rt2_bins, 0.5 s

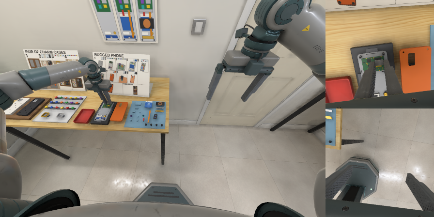R 467 -234 1088, 0 0 -100, 0 -100 0, 128. L 638 404 855, 0 0 -100, 2 -100 0, 19. Base. Camera 134 5 1381, 66 3 -75, 5 -100 0

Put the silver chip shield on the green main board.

0 128 128 128 128 128 128 0 128 129 127 128 129 128 221 128 128 128
